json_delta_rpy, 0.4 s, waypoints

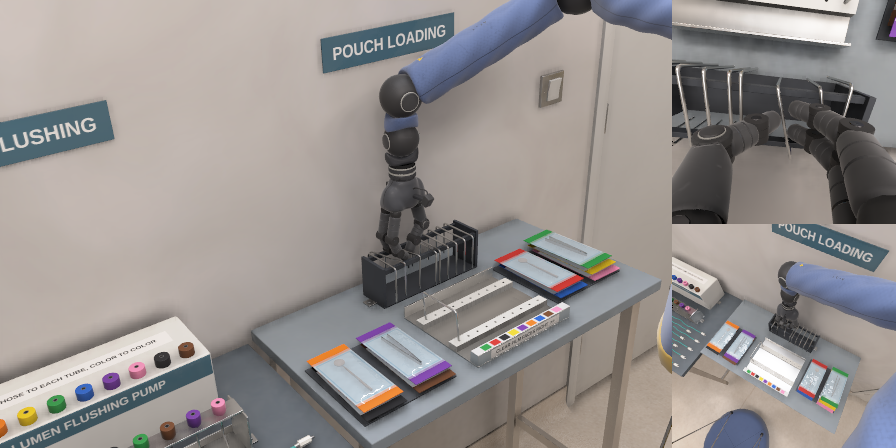R 793 -233 106, -1 0 -100, 26 97 -1, 8, tips 0 -15 176, 15 15 178, -15 15 178. Base. Camera 21 936 859, 57 -69 -44, -79 -61 -6

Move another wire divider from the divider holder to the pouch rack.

{"arm": {"position": {"x": -0.4, "y": -1.9, "z": -1.1}, "rotation": {"roll": 0.1, "pitch": 0.1, "yaw": -2.2}, "thumb": {"thumb_x": 0.0, "thumb_y": 0.5, "thumb_z": -0.1}, "middle": {"middle_x": 0.0, "middle_y": 0.0, "middle_z": -0.1}}, "base": {"forward": -0.1, "left": 0.0, "turn_left": 0.0}}
